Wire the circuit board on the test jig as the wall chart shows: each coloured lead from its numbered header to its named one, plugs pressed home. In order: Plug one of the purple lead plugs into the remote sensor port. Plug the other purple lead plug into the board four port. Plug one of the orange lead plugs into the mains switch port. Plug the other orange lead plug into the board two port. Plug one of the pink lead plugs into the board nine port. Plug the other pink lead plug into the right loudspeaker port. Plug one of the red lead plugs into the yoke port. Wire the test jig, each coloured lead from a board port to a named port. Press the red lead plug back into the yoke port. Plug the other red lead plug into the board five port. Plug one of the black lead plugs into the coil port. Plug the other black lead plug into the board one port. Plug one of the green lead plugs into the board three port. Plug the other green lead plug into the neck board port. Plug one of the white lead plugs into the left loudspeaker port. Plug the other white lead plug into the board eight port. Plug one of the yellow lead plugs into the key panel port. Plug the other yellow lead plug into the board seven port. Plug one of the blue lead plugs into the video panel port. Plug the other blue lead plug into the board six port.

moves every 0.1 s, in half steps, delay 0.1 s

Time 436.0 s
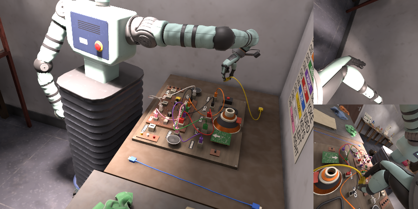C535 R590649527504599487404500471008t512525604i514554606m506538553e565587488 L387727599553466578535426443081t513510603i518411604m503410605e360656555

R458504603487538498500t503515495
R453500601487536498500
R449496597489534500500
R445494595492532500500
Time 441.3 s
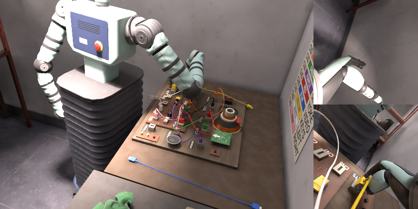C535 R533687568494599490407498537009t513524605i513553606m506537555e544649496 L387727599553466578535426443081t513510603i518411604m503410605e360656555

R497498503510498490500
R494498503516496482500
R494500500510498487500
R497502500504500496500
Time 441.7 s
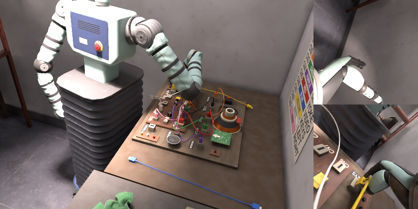C535 R532687568503600498407504536009t513524605i513553606m506537555e542650494 L387727599553466578535426443081t513510603i518411604m503410605e360656555

R500506500
R501508501
Rt500510497
Rt501512497i502488496m500500499
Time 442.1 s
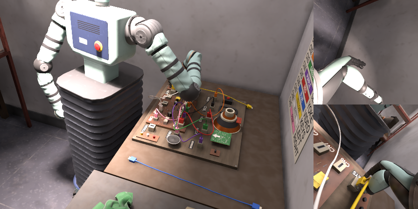C535 R532688568503600499407504536009t513524605i513553606m506537555e542650493 L387727599553466578535426443081t513510603i518411604m503410605e360656555

Rt501513497i502486496
Rt501514496i502485495m500500498
R500502500t502519494i503481493m500500499
Rt503529489i505472487
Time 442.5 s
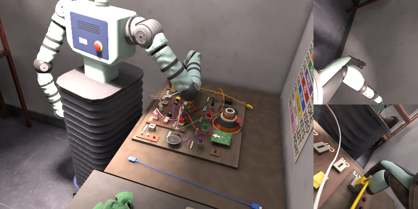C535 R532688568503600499407504536009t512524605i513553606m506537553e542650493 L387727599553466578535426443081t513510603i518411604m503410605e360656555

R501502499t504535484i506466482
R500504497503502503500t505535483i506466481
R500506497506502503500
R501508499501500499500
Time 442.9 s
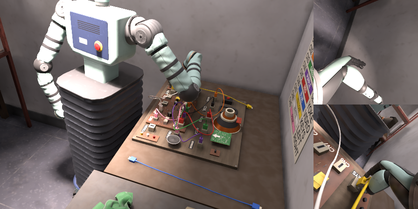C535 R532688568502600501407502537007t512525605i513553606m506537553e541650492 L387727599553466578535426443081t513510603i518411604m503410605e360656555

R499512501494500497500
R501512501493502504500
R504512501497500511500
R506514500503500514500
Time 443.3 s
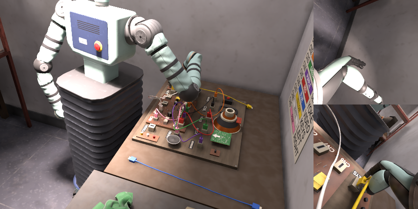C535 R532689568500600498407500537007t512525605i513553606m506537553e541650493 L387727599553466578535426443081t513510603i518411604m503410605e360656555

R506514497507502510500
R501510496506502500500
R497512497502500490500
R497512503496500487500
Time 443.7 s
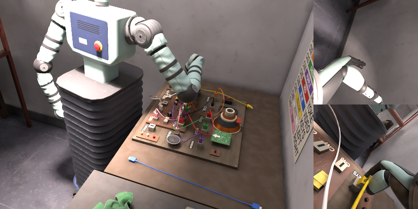C535 R532690568499600502407499538007t511526604i513553606m506537553e540651491 L387727599553466578535426443081t513510603i518411604m503410605e360656555

R499514504492500491500
R500514503493498501500
R504514501496498510500
R503514500500498506500
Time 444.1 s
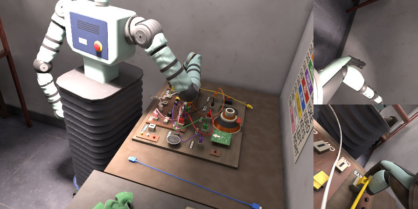C535 R532690568500600498407500537007t512525605i513552606m506537553e541650493 L387727599553466578535426443081t513510603i518411604m503410605e360656555

hold
R501512499501500499500
hold
hold
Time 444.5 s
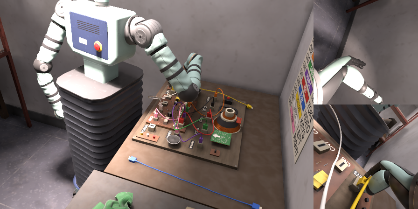C535 R532690568500600500407500537007t512525605i513552606m506537553e541650492 L387727599553466578535426443081t513510603i518411604m503410605e360656555

R501508501t504531486i506469484
R500502500500500500500t503517494i503484493m499500503
R500500500t501499499i500503499m499499504
R500496500t501492500i500510500m500499505
R500480500t501492500i499510500
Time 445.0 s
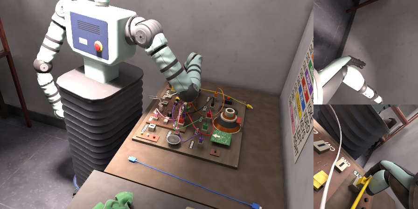C535 R532690568500600500407500537010t512523604i513555605m505537556e541650492 L387727599553466578535426443081t513510603i518411604m503410605e360656555

R500458500t500493500i499508500m500500502e508494503
R501428501t500497500i500502500m500500504
R501400501
R504386504t500501500i500499500
